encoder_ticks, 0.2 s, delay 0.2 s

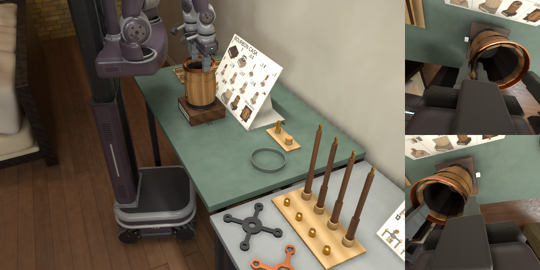R joints -12 8 30 125 8 18 -16, 311 -123 1043, -2 4 -100, 35 -93 -5, 0. L joints -42 10 29 122 0 19 63, 262 5 1043, -1 0 -100, 35 -94 0, 20. Torso joints 828. Base. Camera 264 -1421 1684, 1 80 -60, 100 -4 -4
1907,2136,2384,3469,2145,2258,1862,0,1567,2157,2376,3441,2051,2270,2762,20,828,0,0,2048

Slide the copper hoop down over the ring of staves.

1909,2138,2391,3466,2172,2258,1833,0,1565,2159,2378,3438,2057,2257,2758,18,828,0,0,2048
